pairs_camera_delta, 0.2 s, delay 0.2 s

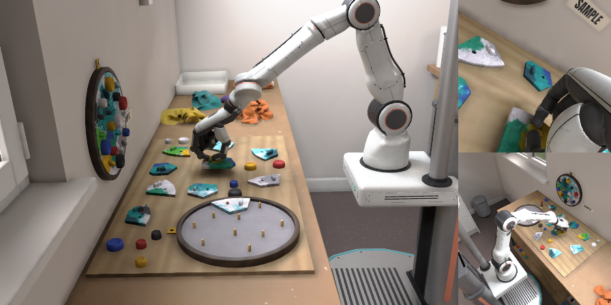R -63 28 1622, 4 93 37, -97 -6 25, 0, tips 25 52 154, 26 79 157, 9 63 90, -15 60 81, -30 56 75. Base. Camera 679, -4 -93 -37

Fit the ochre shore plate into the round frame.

position x=+21 y=-4 z=-69 rotation rx=-1.0 ry=-17.8 rz=-7.4 thumb thumb_x=+1 thumb_y=+13 thumb_z=-6 index index_x=+2 index_y=-12 index_z=-6 middle middle_x=+0 middle_y=+0 middle_z=+0 ring ring_x=+0 ring_y=+1 ring_z=-1 little little_x=+1 little_y=+0 little_z=+1 | base forward=+0 left=+0 turn_left=+0.0
